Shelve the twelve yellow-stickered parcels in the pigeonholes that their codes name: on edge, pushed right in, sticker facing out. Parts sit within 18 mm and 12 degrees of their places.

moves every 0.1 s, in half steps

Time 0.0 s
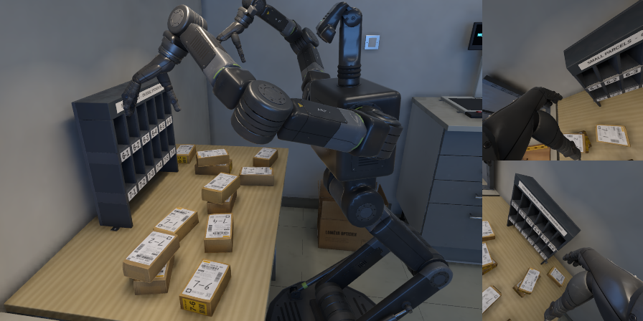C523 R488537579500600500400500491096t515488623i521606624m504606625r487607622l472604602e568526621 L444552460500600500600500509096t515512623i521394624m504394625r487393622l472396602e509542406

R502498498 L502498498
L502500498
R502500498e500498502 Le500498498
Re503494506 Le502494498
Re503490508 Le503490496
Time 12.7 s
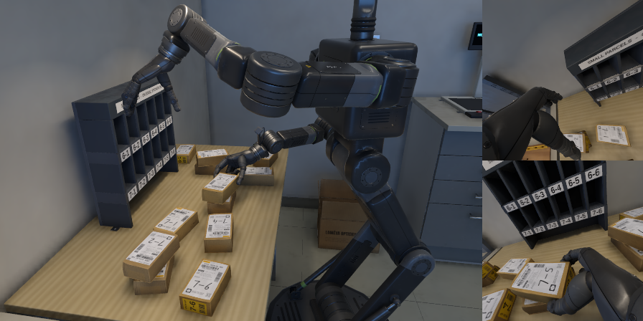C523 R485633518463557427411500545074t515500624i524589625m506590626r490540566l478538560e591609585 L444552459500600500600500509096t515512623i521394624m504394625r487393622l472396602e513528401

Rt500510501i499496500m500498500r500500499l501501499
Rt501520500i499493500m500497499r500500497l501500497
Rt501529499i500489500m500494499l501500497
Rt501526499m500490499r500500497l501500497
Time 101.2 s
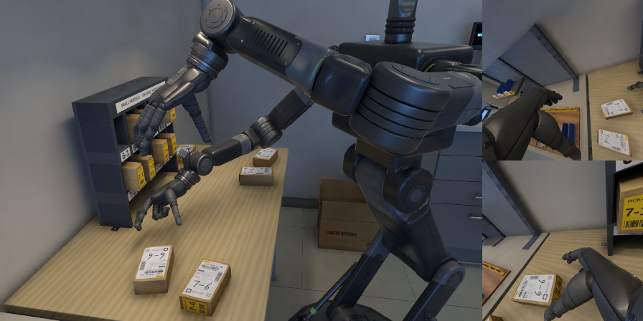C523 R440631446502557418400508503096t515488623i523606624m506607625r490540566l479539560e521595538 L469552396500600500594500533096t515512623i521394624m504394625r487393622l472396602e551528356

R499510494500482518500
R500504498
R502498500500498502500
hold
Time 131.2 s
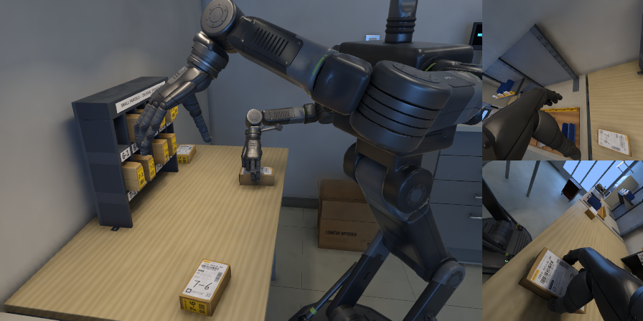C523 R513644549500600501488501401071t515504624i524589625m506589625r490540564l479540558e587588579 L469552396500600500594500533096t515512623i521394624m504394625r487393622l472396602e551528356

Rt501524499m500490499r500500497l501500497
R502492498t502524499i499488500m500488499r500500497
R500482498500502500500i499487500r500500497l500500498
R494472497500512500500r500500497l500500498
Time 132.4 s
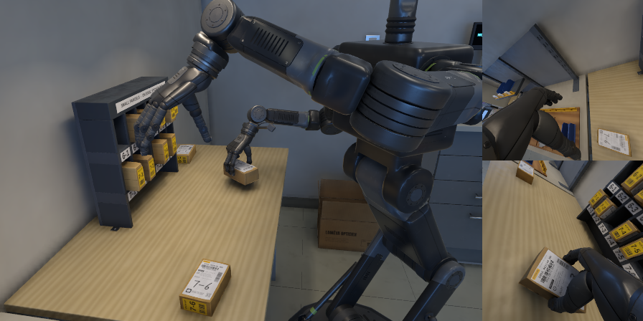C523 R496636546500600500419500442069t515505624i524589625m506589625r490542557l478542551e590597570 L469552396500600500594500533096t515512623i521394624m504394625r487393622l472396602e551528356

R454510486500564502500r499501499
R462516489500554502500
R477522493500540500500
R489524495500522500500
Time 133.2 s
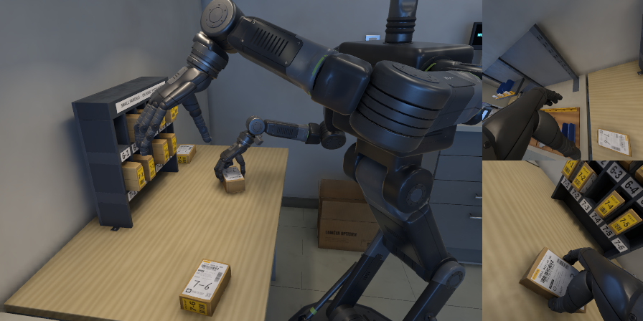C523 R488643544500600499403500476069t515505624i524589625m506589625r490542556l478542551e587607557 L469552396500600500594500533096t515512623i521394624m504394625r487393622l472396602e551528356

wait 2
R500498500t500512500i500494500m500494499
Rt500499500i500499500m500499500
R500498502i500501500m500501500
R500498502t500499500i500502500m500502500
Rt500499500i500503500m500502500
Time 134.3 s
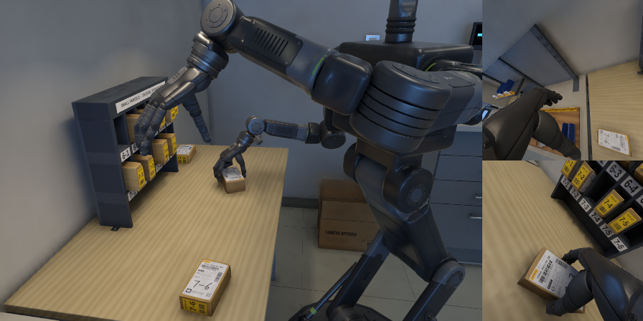C523 R488643545500600499403500475090t515494624i524600625m506599625r490542559l478541553e587606558 L469552396500600500594500533096t515512623i521394624m504394625r487393622l472396602e551528356

R495482521473500493500i500506499r500499505l500499504
R492482529456500488500r500500504l500500503e473488526
R493486535446500485500i500503499r500501503l500500502e464492521
R491490538440500486500r500500502
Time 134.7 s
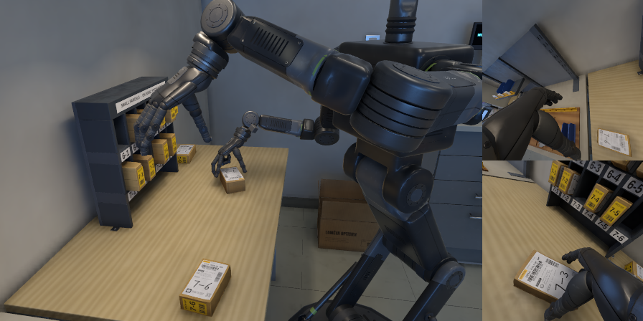C523 R487640550507596472403500475096t515488623i524605625m506606625r490541564l478540558e582604562 L469552396500600500594500533096t515512623i521394624m504394625r487393622l472396602e551528356

R491496536437500484500r500500502
R490506534437500484500l501500501
R491514527440500486500r500500501
R495518521448500489500
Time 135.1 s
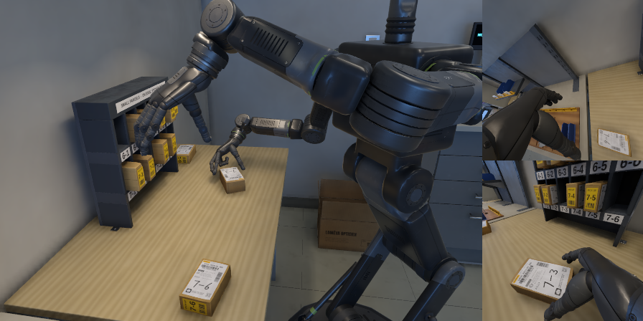C523 R485641555517573433403500475096t515488623i524606624m506606625r490541566l479540559e570603565 L469552396500600500594500533096t515512623i521394624m504394625r487393622l472396602e551528356

R498516512462500491500l500499501
R501510506479500493500
R502504502492500497500
hold
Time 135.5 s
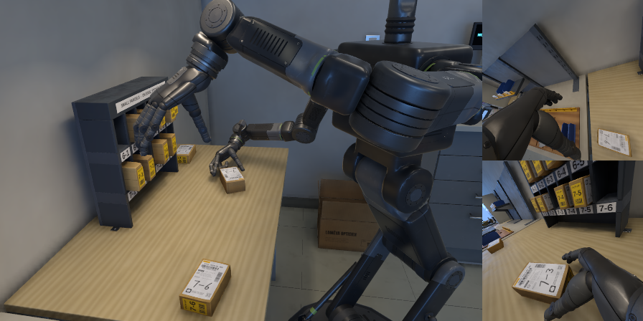C523 R484643557520558421403499475096t515488623i524606624m506606625r490540566l479539560e563602564 L469552396500600500594500533096t515512623i521394624m504394625r487393622l472396602e551528356

hold
hold
hold
Rt500510501i500494501m500494500
Rt500515501i500489501m500489500
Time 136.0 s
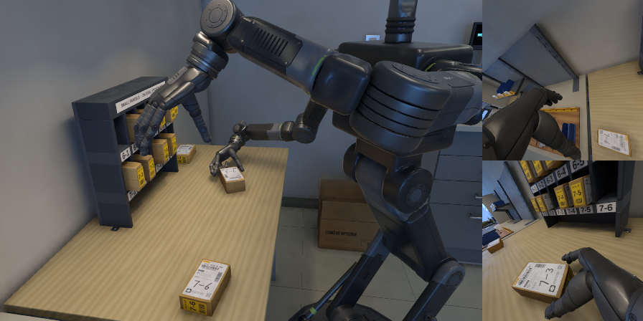C523 R485643557520558421403499475093t515494624i524601626m506603625r490540566l479539560e563602564 L469552396500600500594500533096t515512623i521394624m504394625r487393622l472396602e551528356

Rt500515501i500489501m500488500
Rt500512500i500493499m500488500
Rt500501500i500492499m500488500
Rt500503500i500502500m500500499
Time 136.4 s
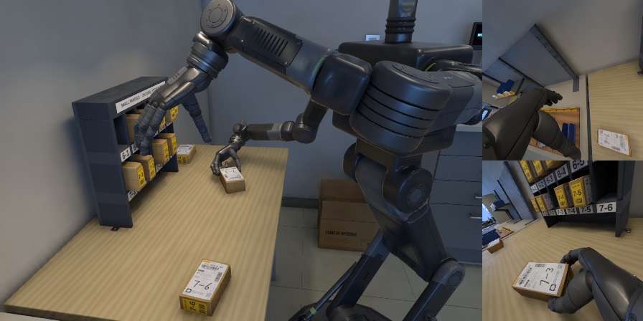C523 R485643557520558421403499475073t515502624i524590625m506590625r490540566l479539560e563602564 L469552396500600500594500533096t515512623i521394624m504394625r487393622l472396602e551528356

Rt500513500i500500501m500499500r500500499l500501499
Rt501524499i499496501m500496500r500500497l501500497
Rt501525498i499490501m500489500l501500497
Rt501522498m500487499r500500497l501501497
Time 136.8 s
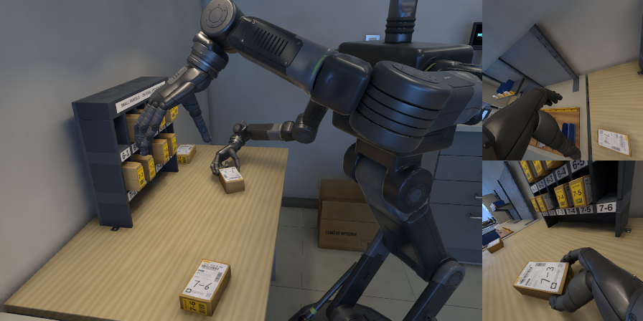C523 R485643557520558421403499475070t515508624i524593626m506593625r490540563l479539557e563602564 L469552396500600500594500533096t515512623i521394624m504394625r487393622l472396602e551528356

R500492498500502498500i499489500m500487499r500500497l501501497
R502480498r500500497
R501468496501508494500r500500497l500500498
R501456490502520486500
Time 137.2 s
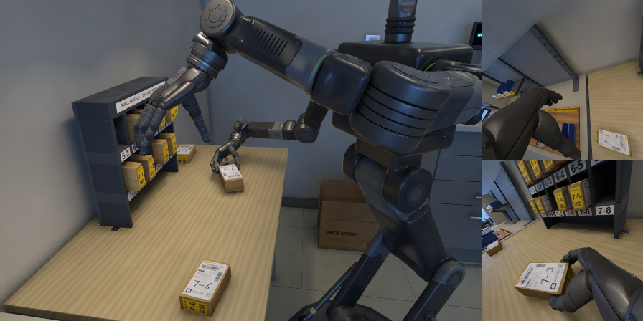C523 R484639556518558421402503479069t515508625i523592626m506592625r490540560l479540554e565602565 L469552396500600500594500533096t515512623i521394624m504394625r487393622l472396602e551528356

R499450480503534473500t502522498r500501497l500500498
R500450470502544466500
R497454462499550462500
R494460456495554458500r499501499l500501499
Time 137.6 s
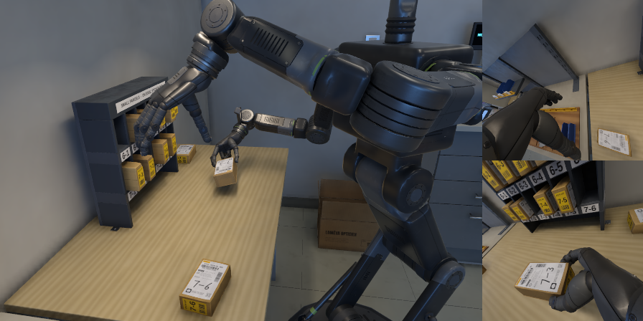C523 R483630550506556417404527511069t515508625i523592626m506592625r490541557l479540552e576603564 L469552396500600500594500533096t515512623i521394624m504394625r487393622l472396602e551528356

R492464453490556457500e528508484
R492466451486556457500e516512480
R492468451481556460500r500501499l500501499
R491470449477554461500
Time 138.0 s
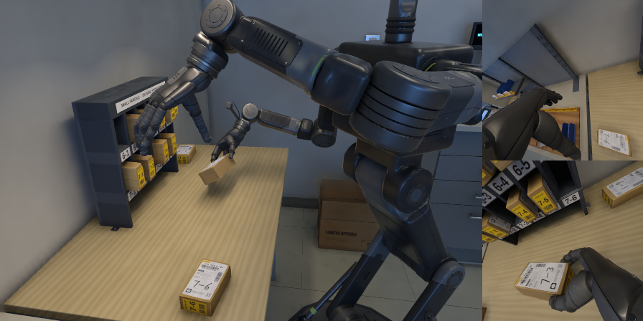C523 R481623540488547413427555541069t515508625i523592626m506592625r490542556l478541551e581606560 L469552396500600500594500533096t515512623i521394624m504394625r487393622l472396602e551528356

R489470449475554463500
R487472449473554465500
R487474447468556470500
R485476447464556472500
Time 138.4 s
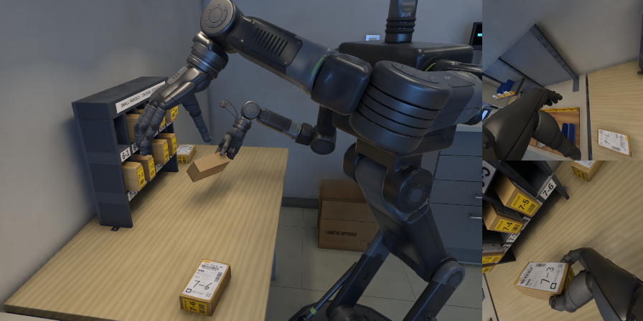C523 R477618530463535414461578549069t515508625i523592626m506592625r490542556l478542551e578610553 L469552396500600500594500533096t515512623i521394624m504394625r487393622l472396602e551528356

R485476447462556475500
R481476448461554479500
R477478449459554483500e485524429
R473480451458554487500e494514454
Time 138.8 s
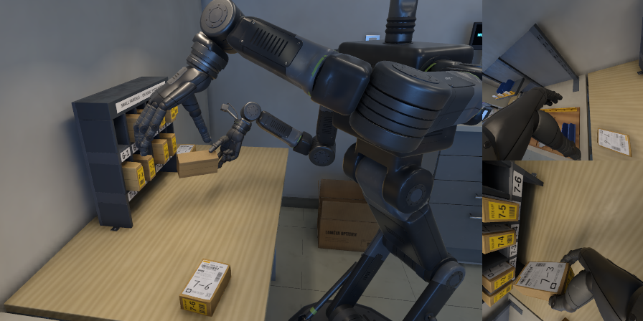C523 R471613520435520426491594534069t515508625i523592626m506592625r490542556l478542551e574616538 L469552396500600500594500533096t515512623i521394624m504394625r487393622l472396602e551528356

R470482457459554491500e501506476
R465486464457554496500e499508464
R464488472460550499500e494512438
R469492482468540502500e493512432
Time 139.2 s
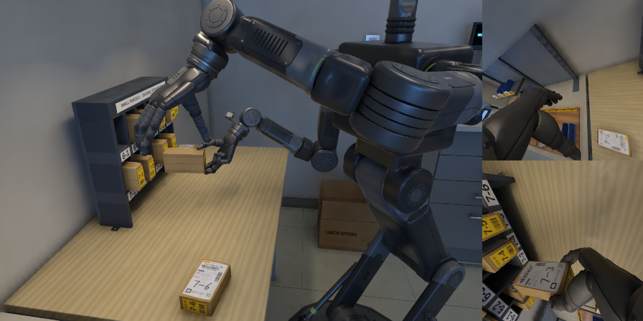C523 R463610514413505451501600507069t516508625i523592626m506592625r490542556l478542551e574618530 L469552396500600500594500533096t515512623i521394624m504394625r487393622l472396602e551528356

R478494489480526503500e493506446
R489498495490514501500e496502470
R496498501496506501500
hold
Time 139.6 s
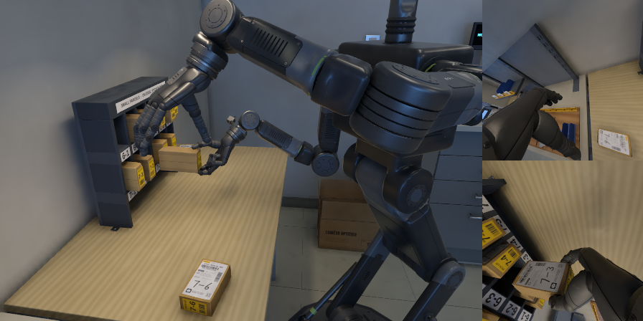C523 R460610513409501459501600500069t516508625i523592626m506592625r490542556l478542551e573618522 L469552396500600500594500533096t515512623i521394624m504394625r487393622l472396602e551528356

hold
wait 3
Rt500522498i500490501m499488499
R502496502
hold
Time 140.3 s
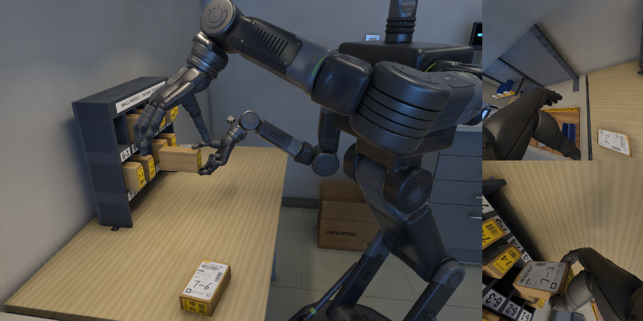C523 R460610513409501459501600500069t515508625i523592626m506592625r490542556l478542551e573618522 L469552396500600500594500533096t515512623i521394624m504394625r487393622l472396602e551528356

hold
hold
R494496503502498500500
R484496504504496499500
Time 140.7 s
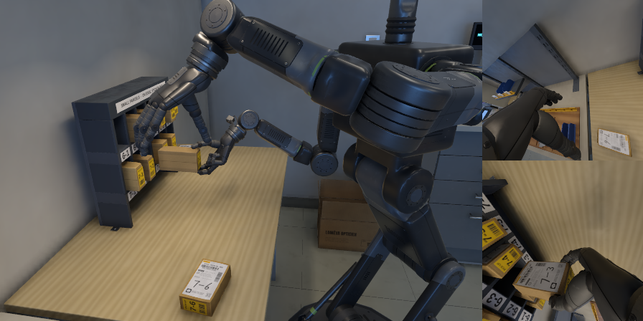C523 R459609514409502458501600501069t515508625i523592626m506592625r490542556l478542551e572618523 L469552396500600500594500533096t515512623i521394624m504394625r487393622l472396602e551528356

R471496506504496499500
R459496507504496499500
R451496510504496497500
R447498511
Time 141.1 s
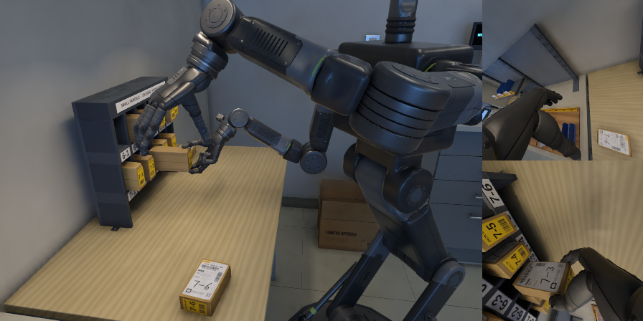C523 R450609515410504456503600504069t515508625i523592626m506592625r490542556l478542551e563617525 L469552396500600500594500533096t515512623i521394624m504394625r487393622l472396602e551528356

R445498511t499521498
R447498511
R443498511
R441500512e449484511
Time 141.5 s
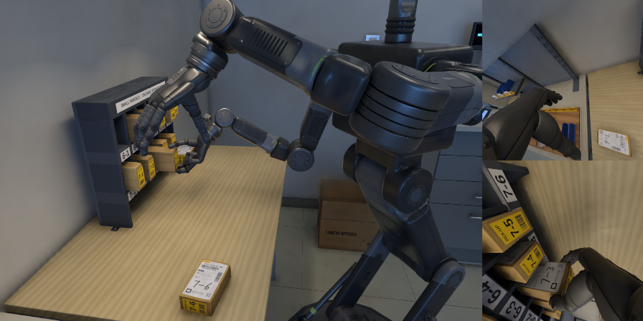C523 R438610518410504456503600504069t514508625i523592626m506592625r490542556l478542551e552615527 L469552396500600500594500533096t515512623i521394624m504394625r487393622l472396602e551528356

R441500512e449482513
R443502511
R451502510
R461500507
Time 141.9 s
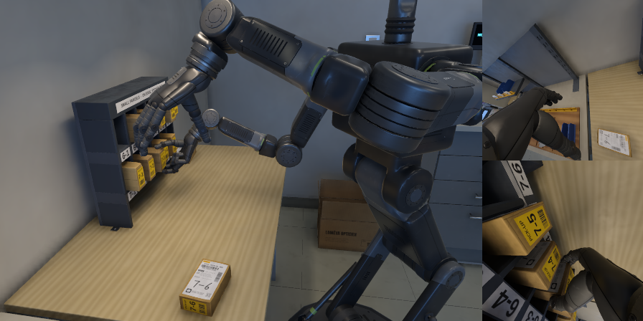C523 R426611520410504456503600504069t514508625i523592626m506592625r490542556l478542551e542611528 L469552396500600500594500533096t515512623i521394624m504394625r487393622l472396602e551528356

R472498506
R484498502
R494498501
hold
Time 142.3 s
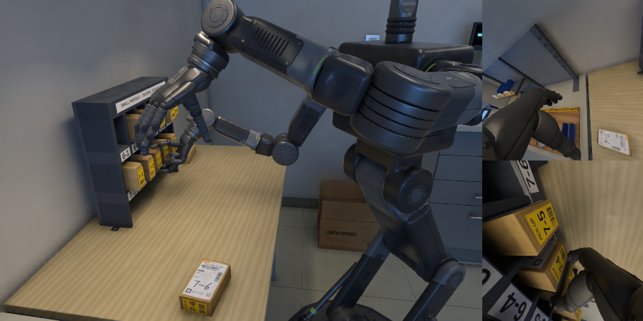C523 R424611521410504456503600503069t514508625i523592626m505592625r490542556l478542551e538610528 L469552396500600500594500533096t515512623i521394624m504394625r487393622l472396602e551528356

R496500503
hold
R496498503
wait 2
R498500500t501511500i501495501m501494500
R498502500t501500500i500499500m500499500
Rt500499500i500501500m500501500
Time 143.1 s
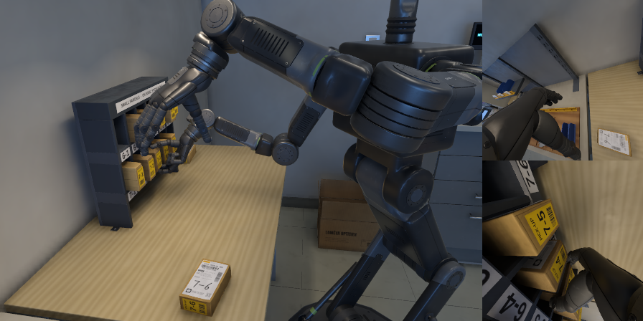C523 R423611521410504456503600503071t513506624i523592626m505592625r490542556l478542551e538610528 L469552396500600500594500533096t515512623i521394624m504394625r487393622l472396602e551528356

R500502502t500499500i500502500m500502500
R502502500i500503500m500503500
R506502499t500499500i500503500m500503500
R512500498t501490500i500506500m500508500r500500503l500499503
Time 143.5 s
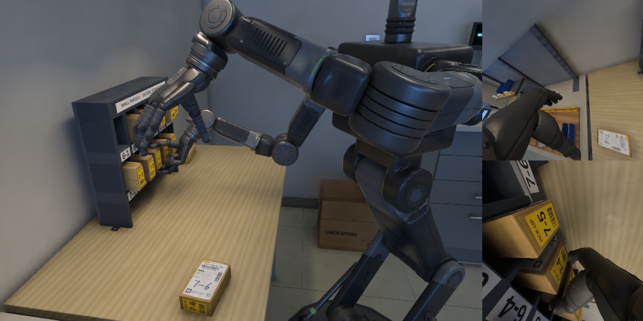C523 R423612521410504456502600504078t513502624i523595626m505595625r490542556l478542551e539610528 L469552396500600500594500533096t515512623i521394624m504394625r487393622l472396602e551528356

R520498497t502484498i500507499m501511500r500499504
R538494497t502485497i501508498m501509500r500497504l501498506
R556490495t501493499r500499505l500499503
R577484490500498500500t500499500r500499505l500500503
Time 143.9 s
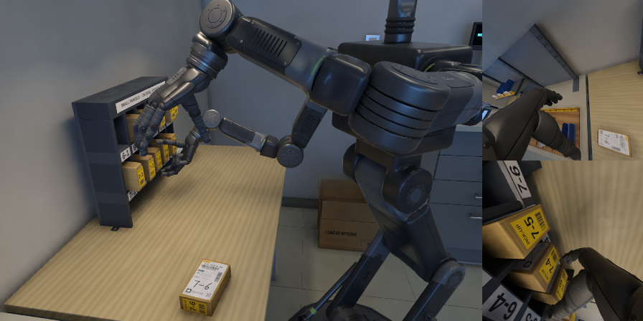C523 R430612520410504456503600504096t515486622i523605624m506606625r490540561l478540556e544612528 L469552396500600500594500533096t515512623i521394624m504394625r487393622l472396602e551528356

R589478486502494500500r500500504l500500502e566520510
R586476483504480497500
R574476482507464493500r500500502l501500501
R556478485511450489500r500500501l501500501
